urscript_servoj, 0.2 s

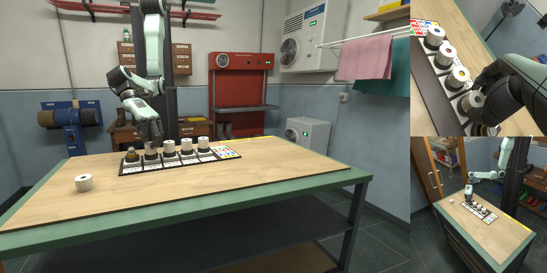R joints 26 3 99 31 -82 -56, 534 -95 91, -1 1 -100, 85 52 0, 34, tips 19 28 149, 31 80 150, 8 81 150, -13 49 76. Torso joints 835. Base. Camera 1236 -121 300, -91 31 -27, 32 95 -2
servoj([0.4566, 0.0565, 1.7286, 0.5414, -1.4329, -0.9828])
rq_move(181)
set_thumb([0.019, 0.028, 0.149])
set_index([0.031, 0.080, 0.150])
set_middle([0.008, 0.081, 0.150])
set_ring([-0.013, 0.049, 0.076])
set_torso([0.835])
set_base([0.000, 0.000, 0.0000])

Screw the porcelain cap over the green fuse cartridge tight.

servoj([0.4020, -0.0203, 1.8167, 0.3947, -1.2871, -0.6767])
rq_move(214)
set_thumb([0.022, 0.047, 0.144])
set_index([0.029, 0.068, 0.147])
set_middle([0.008, 0.070, 0.146])
set_ring([-0.013, 0.049, 0.074])
set_base([0.000, 0.000, -0.0002])
